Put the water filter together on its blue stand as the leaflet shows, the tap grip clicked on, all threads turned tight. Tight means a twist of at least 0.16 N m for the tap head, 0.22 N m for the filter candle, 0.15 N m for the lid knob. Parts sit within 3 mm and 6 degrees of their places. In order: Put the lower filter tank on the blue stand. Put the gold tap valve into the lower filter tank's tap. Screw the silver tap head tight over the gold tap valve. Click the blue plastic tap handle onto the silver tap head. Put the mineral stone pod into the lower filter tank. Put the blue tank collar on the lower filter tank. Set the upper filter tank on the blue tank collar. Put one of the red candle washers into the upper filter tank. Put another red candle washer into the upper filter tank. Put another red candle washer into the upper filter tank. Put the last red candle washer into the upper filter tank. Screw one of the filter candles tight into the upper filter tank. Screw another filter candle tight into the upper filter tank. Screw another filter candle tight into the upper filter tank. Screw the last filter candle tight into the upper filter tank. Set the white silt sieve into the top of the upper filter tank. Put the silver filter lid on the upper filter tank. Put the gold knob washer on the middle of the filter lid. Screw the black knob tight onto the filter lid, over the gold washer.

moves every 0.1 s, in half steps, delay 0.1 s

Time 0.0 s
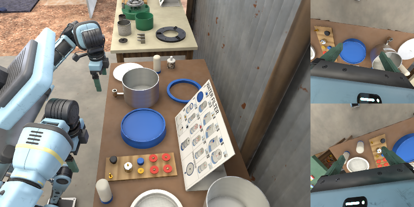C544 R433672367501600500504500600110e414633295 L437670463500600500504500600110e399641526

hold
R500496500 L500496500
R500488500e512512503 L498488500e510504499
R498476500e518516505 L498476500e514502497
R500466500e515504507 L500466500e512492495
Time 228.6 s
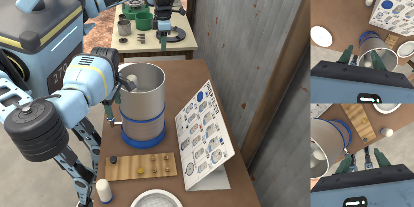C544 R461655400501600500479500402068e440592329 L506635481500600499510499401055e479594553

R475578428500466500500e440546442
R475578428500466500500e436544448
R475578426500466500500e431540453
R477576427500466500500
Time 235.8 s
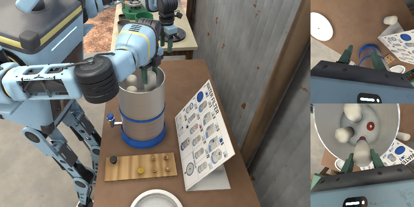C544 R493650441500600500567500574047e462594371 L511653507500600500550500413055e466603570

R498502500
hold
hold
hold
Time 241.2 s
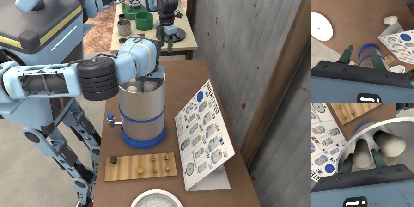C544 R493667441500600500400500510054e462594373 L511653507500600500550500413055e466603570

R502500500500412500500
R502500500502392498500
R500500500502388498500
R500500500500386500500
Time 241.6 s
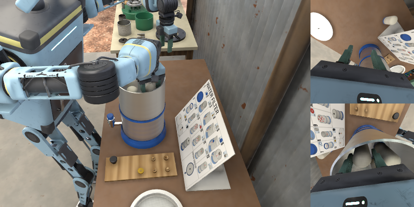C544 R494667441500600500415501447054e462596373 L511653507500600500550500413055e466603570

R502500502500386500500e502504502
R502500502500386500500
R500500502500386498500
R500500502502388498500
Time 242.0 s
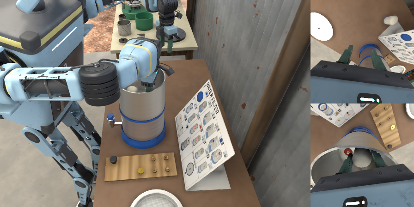C544 R494667441500600500485500401054e462598373 L511653507500600500550500413055e466603570

R500500500502388500500
R500500500500386500500
R500500500500382500500
R500500502500382500500
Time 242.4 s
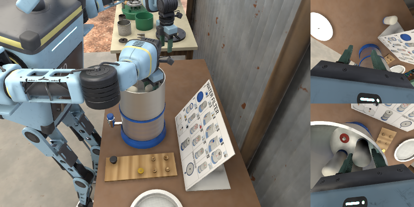C544 R494667441500600500556500417054e462600372 L511653507500600500550500413055e466603570

R500500502502384498500
R498500500502386498500
R498500500500386500500e498500500
R500500500500388500500
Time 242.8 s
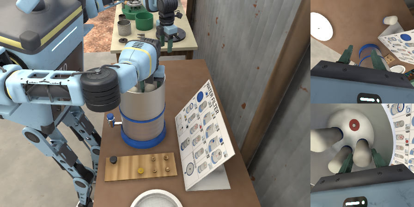C544 R494667441500600500600500501054e463602372 L511653507500600500550500413055e466603570

R500500500500388500500
R500502498500388500500
R500498500502386500500
R500498500502386500500
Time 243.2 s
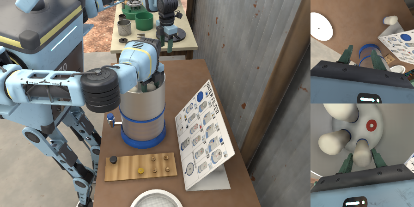C544 R494667441500600500566500575054e462602372 L511653507500600500550500413055e466603570

R500500500500388498500
R500500500500388498500
R500500500500386500500
R500500498500386500500
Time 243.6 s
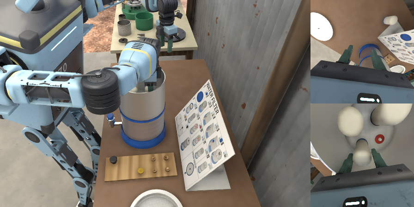C544 R494667441500600500486500599054e462604371 L511653507500600500550500413055e466603570

R500500500500386500500
R500500500500390500500e500496500
R500500500502426500500
R500500500502470500460
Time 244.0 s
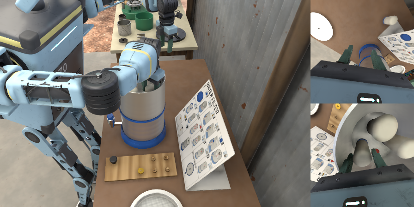C544 R494667441500600500423500564054e462604371 L511653507500600500550500413055e466603570

R500500500500494500460
R500500502500500500490
R500500500500500500490
R500500500500504500490
R500500500498540500500
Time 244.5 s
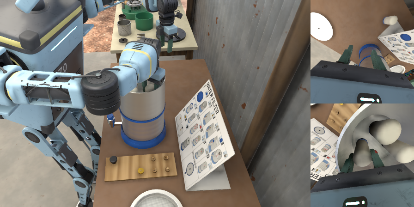C544 R494667441500600500415500553047e462604371 L511653506500600500550500413055e466603570

R500500500498586500500
R500500500498610500500
R500500500498616502500
R500500500498614502500
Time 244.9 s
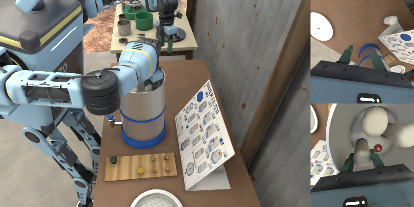C544 R494667441501600500454500589047e462604371 L511653506500600500550500413055e466603570

R500500500498614502500
R500500500498616502500
R500500500500616502500e500490504
R500500500500616504500
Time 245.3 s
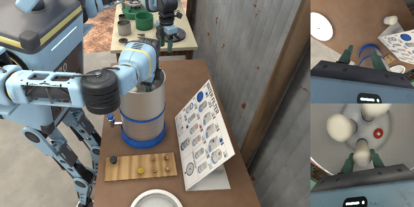C544 R494667441501600500538499593047e462603371 L511653507500600500550500413055e466603570

R500500500500616504500
R500500498500616504500
R500500498500616504500
R500500498500616504500
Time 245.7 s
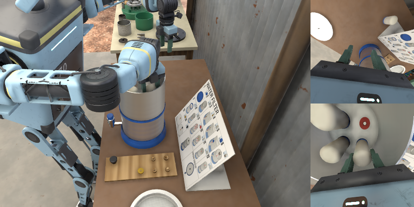C544 R494667441501600500591499541047e462602372 L511653507500600500550500413055e466603570

R498500498500616504500
R498500498500616504500e500490502
R498500498500616504500
R498500500500618504500
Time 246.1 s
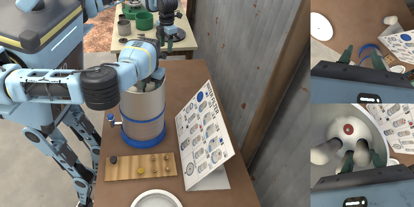C544 R494667441501600499585498447047e462600372 L511653507500600500550500413055e466603570

R498500500502616504500
R498500500502616504500
R498500500502616504500
R498500500502616502500
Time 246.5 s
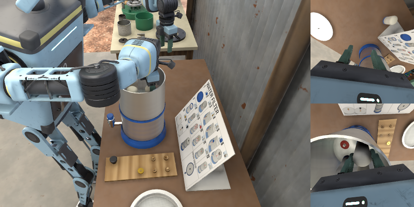C544 R494667441501600499513499401047e462598373 L511653507500600500550500413055e466603570

R498500500502616502500
R498500500502616502500e498486500
R498500500502616502500
R498500500502616502500
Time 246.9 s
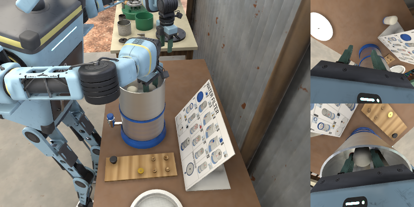C544 R494667441501600499433500426047e462596373 L511653507500600500550500413055e466603570

R498500500502612500500
R498500502502578500500
hold
R500500502502506500500
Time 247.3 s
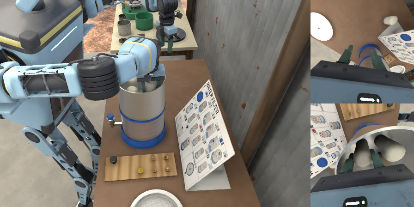C544 R494667441500600499401500489047e462594374 L511653507500600500550500413055e466603570

hold
R500500500502500500510
R500500500502498500507
R500500500
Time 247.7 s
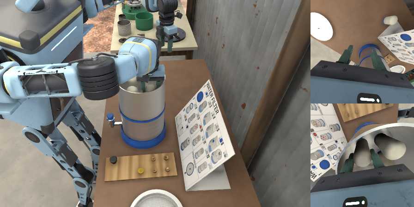C544 R494667441500600499400500496053e462594374 L511653507500600500550500413055e466603570

hold
R500500500500498500500
R500500500500462500500
R500500500500414500500
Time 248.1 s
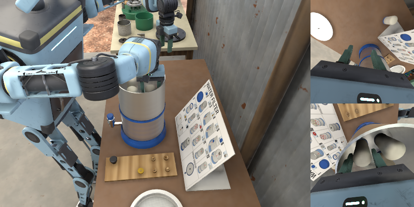C544 R494667441500600500400500495054e462594374 L511653507500600500550500413055e466603570

R500500500502390500500
R500500500502386500500
R500500500500384498500
R500500500500384498500
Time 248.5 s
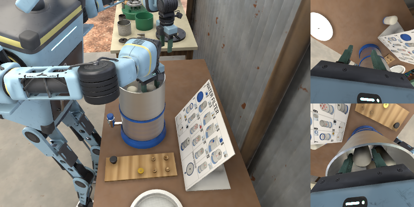C544 R494667441500600500430500429054e462597373 L511653507500600500550500413055e466603570

R500500500500384500500
R500500500502384500500
R500500500502384500500
R500500500500384498500e500502500
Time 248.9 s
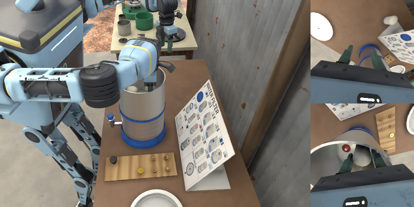C544 R494667441500600500510500400054e462599372 L511653507500600500550500413055e466603570

R500500500500384498500
R500500502500384500500
R500500500502384500500
R500500500502384500500
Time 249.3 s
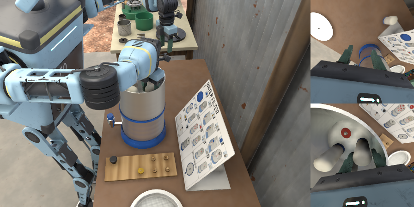C544 R494667441500600500576500435054e462600372 L511653507500600500550500413055e466603570

R500500498500384500500
R500500500500384498500
R500500502502384498500
R500500500502384500500
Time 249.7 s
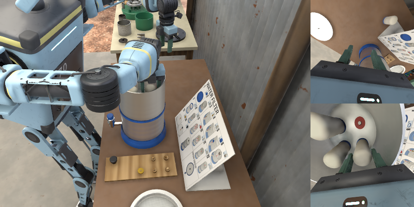C544 R494667441500600500596500528054e462602372 L511653507500600500550500413055e466603570

R500500500500384500500e500498500
R502500500500384500500
R500500500500384500500
R500500500500384498500
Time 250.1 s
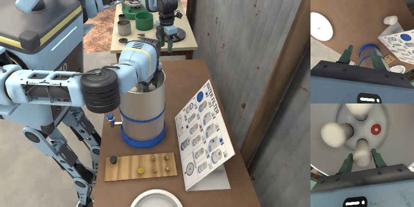C544 R494667441500600500550500586054e462603372 L511653506500600500550500413055e466603570

R500500500500384498500
R500500500500384500500
R500500500500384500500
R500500500502388500500
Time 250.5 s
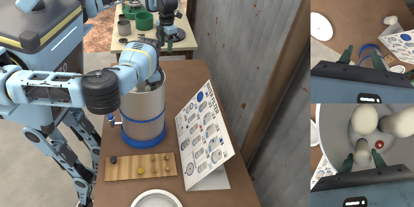C544 R494667441500600500456500590054e462604372 L511653507500600500550500413055e466603570

R500500500502424500500
R500500500500470500460
R500500500500494500460
R500500500500500500460
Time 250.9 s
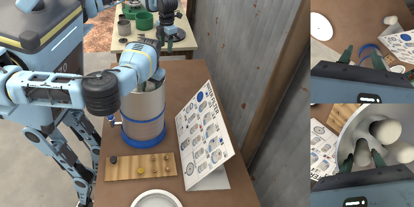C544 R494667441500600500415500552053e462605371 L511653506500600500550500413055e466603570

R500500500500500500490
R500500500500504500490
R500500500500540500490
R500500500500586500500
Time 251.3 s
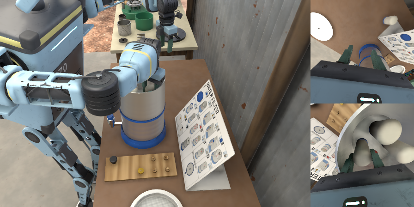C544 R494667441500600500415500553047e462605371 L511653507500600500550500413055e466603570

R500500500498610500500e500490502
R500500500498614502500
R500500500498616502500
R500500500498616502500
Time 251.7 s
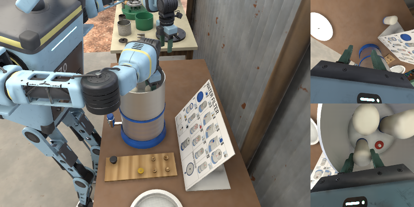C544 R494667441501600500463500593047e462604371 L511653507500600500550500413055e466603570

R500500500498616502500
R500500500500616502500
R500500500500616504500
R500500500500616504500e500490502
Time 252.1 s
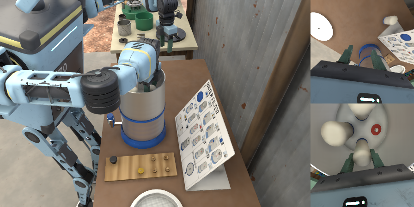C544 R494667441501600500557499582047e462603371 L511653507500600500550500413055e466603570

R500500500500616504500
R500500500500618504500
R500500500500616504500
R498500500500616504500
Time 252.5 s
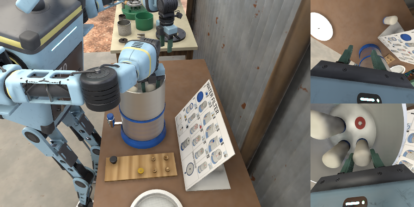C544 R494667441501600500600499509047e462601372 L511653507500600500550500413055e466603570

R498500500500616504500
R498500500502616504500
R498500500502616504500
R498500500502618504500
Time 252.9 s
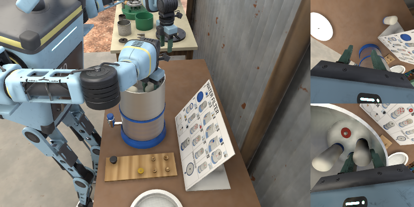C544 R494667441501600499571498430047e462600372 L511653507500600500550500413055e466603570

R498500500502618504500e498490500
R498500500502616502500
R498500500502616502500
R498500500502616502500
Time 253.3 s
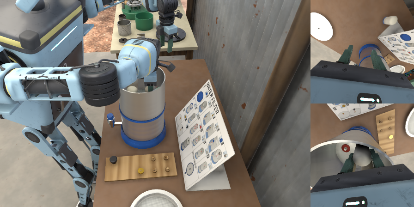C544 R494667441501600499491499400047e462598373 L511653507500600500550500413055e466603570

R498500500502614502500
R500500500502616502500
R500500500502618502500
R500500500502612500500
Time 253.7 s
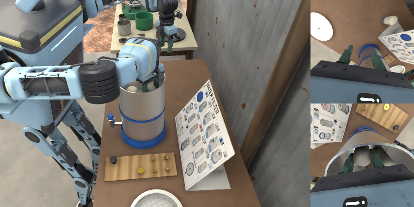C544 R494667441500600499418500443047e462596373 L511653507500600500550500413055e466603570

R500500500502576500500
R500500500502532500500
hold
hold
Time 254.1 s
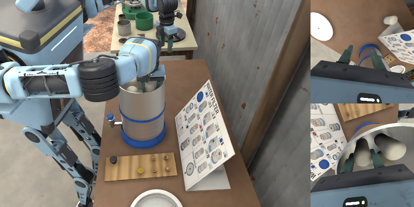C544 R494667441500600499400500496047e462595374 L511653507500600500550500413055e466603570

R500500500502500500510
R500500500502500500507
R500500500502496500500
R500500500500460500500
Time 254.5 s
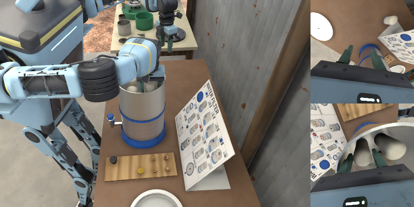C544 R494667441500600500400500496057e462595373 L511653507500600500550500413055e466603570

R500500500500416500500
R500500500502392500500e500504498
R500500500502386500500
R500500500500386498500
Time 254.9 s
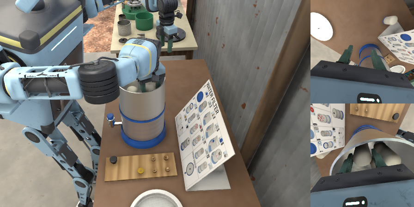C544 R494667441500600500416500446054e462596373 L511653507500600500550500413055e466603570

R500502500500386498500
R500500500502384500500
R500500500502386500500
R500500500500386498500
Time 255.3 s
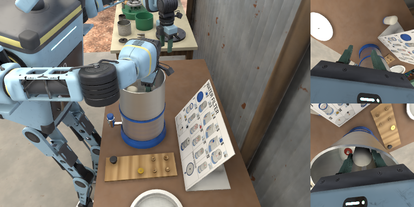C544 R494667441500600500475500403054e462598372 L511653507500600500550500413055e466603570

R500500500500386498500
R500500502500386500500
R500500500500384500500
R500500500502384500500
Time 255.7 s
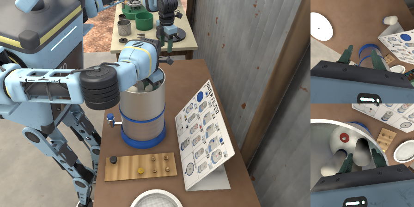C544 R494667441500600500558500418054e462601372 L511653507500600500550500413055e466603570

R500500500502386500500
R500500500500386500500
R500500500500386498500e502498500
R500500500502386498500
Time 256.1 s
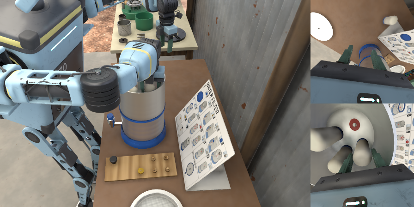C544 R494667441500600500600500491054e462602372 L511653506500600500550500413055e466603570

R500500500502388500500
R500498500500424500500
R500500500500470500460
R500500500500494500460
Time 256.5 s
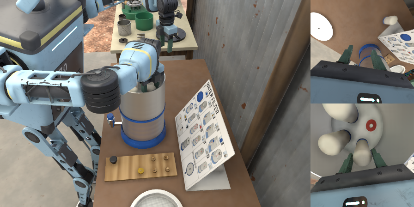C544 R494667441500600500572500569054e463603371 L511653506500600500550500413055e466603570

R500500500500500500460
R500500500500500500490
R500500500500504500490
R500500500500540500490
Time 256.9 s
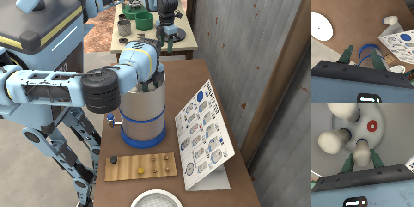C544 R494667441500600500570500571047e463603371 L511653507500600500550500413055e466603570

R500500500500588500500
R500500500498612502500
R500500500498616502500
R500500500498616502500
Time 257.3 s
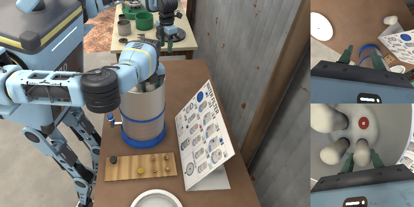C544 R494667441501600500594499535047e463602371 L511653507500600500550500413055e466603570

R500500500500618502500e498488504
R500500500500618502500
R500500500500618504500
R498500500500618504500
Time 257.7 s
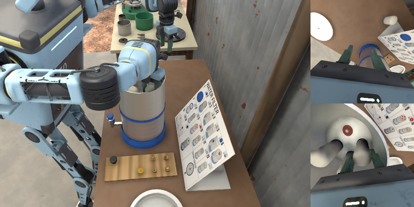C544 R494667441501600500581499441047e462600372 L511653507500600500550500413055e466603570

R498500500500618504500
R498500500500618504500
R498502500502618504500
R498506500502618504500
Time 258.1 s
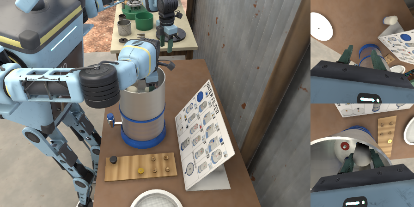C544 R494667441502600499505499400047e462599372 L511653507500600500550500413055e466603570

R498510500502616504500e500494502
R498512500502596504500
R498512500502574502500
R498512500502554502500
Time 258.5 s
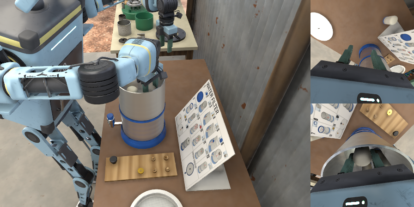C544 R494667441501600499430500428047e462596373 L511653507500600500550500413055e466603570

R498512500502540502500
R498512500504524502500
hold
hold
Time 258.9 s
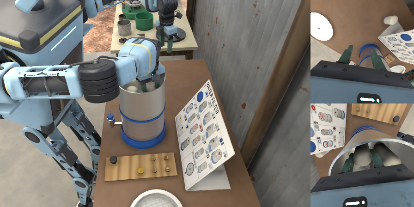C544 R494667441501600499412500453047e462596374 L511653507500600500550500413055e466603570

R500506500502502502500
R500502500502500502500
hold
R498500500502500502510
R498500500502500502507
hold
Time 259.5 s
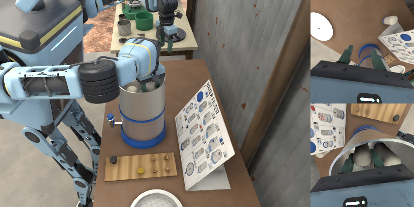C544 R494667441501600499412500453055e462596373 L511653507500600500550500413055e466603570

hold
hold
hold
R502476502 L516512495500490500513
R502446500 L533524486500478500500
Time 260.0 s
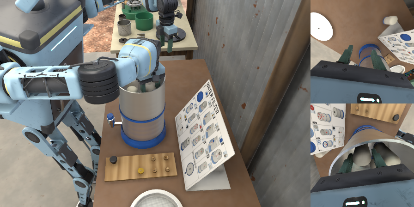C544 R494667441500600500412500453054e462596373 L511653507500600500550500413055e466603570

R502414496500498500500 L551538478500466500500
R497402490500494500500 L564548473500456500500
R493418462500478500500 L570552471502452500500
R487450433500462500500 L574554471502452498500
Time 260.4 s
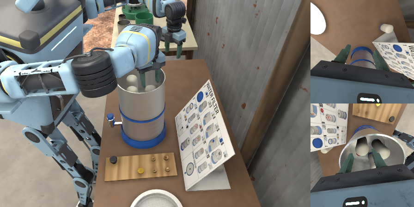C544 R494653441500600500412500452054e460588371 L520659503500600500566500425068e473605563

R482476415500454500500 L574554469500452498500e542518441
R482492409500450500500 L574554469500450498500e542518437
R481500407500448500500 L576554469500450498500e539522431
R482506409500448500500 L576556471500450498500
